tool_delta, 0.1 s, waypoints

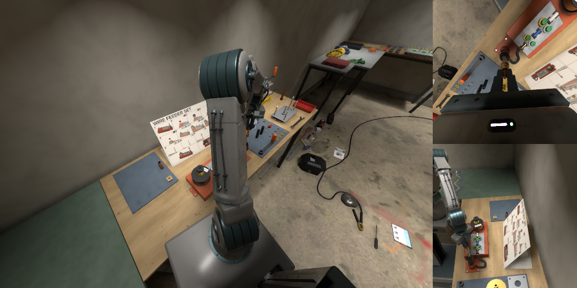R 172 500 586, 0 100 0, -100 0 -3, 9. Base. Camera 765, 0 73 68, 100 0 0

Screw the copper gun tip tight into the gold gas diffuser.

R500500500500501514499 B500500499
